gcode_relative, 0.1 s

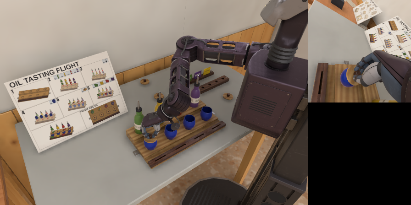R 372 186 86, 0 0 -100, 90 44 0, 7, tips 12 29 104, 20 48 105, 5 49 105, -9 36 47, -18 35 42. Base. Camera 62 672 766, 39 -64 -66, -86 -52 0

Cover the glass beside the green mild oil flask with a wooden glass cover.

G91 G1 X0.0 Y0.0 Z0.0 A0.0 B0.0 C0.0 S0.0
